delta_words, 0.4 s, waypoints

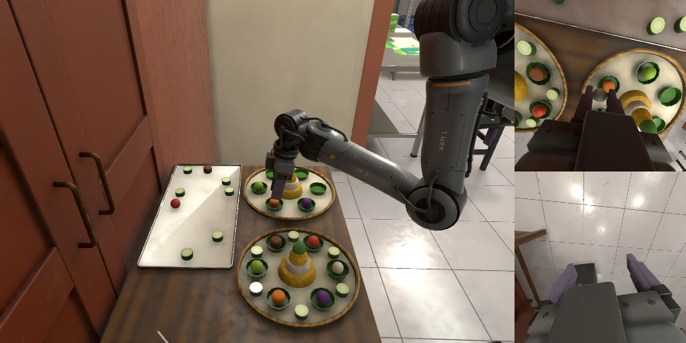R 817 611 1112, 0 100 0, 97 0 24, 94. L 54 575 767, -16 99 0, 1 0 100, 28. Base. Camera 1462, 0 55 83, 100 0 0

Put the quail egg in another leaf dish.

R right 0 L right 94 down 2 away 31 tipaway 0 close 2 B500500500
